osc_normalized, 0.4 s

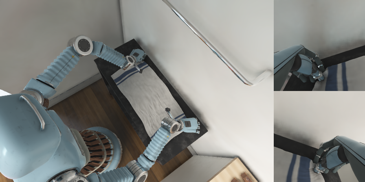R 687 -245 18, 0 0 -100, 88 -47 0, 0, tips 16 78 127, 26 94 127, 6 94 127, -11 90 122, -28 93 107. L 697 306 17, 1 0 -100, -88 -48 -1, 0, tips 15 -80 125, 25 -94 128, 6 -93 128, -11 -90 122, -28 -92 107. Camera 328 -191 1015, 20 29 -94, 83 -55 0

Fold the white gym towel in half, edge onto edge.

[-0.008, 0.000, 0.017, 0.000, 0.000, 0.000, 1.00, 0.000, 0.000, 0.000, 0.000, 0.000, 0.000, 0.000, 0.000, 0.000, 0.000, 0.000, 0.000, 0.000, 0.000, 0.000, -0.004, 0.000, 0.023, 0.000, 0.000, 0.000, 1.00, 0.000, 0.000, 0.000, 0.000, 0.000, 0.000, 0.000, 0.000, 0.000, 0.000, 0.000, 0.000, 0.000, 0.000, 0.000]
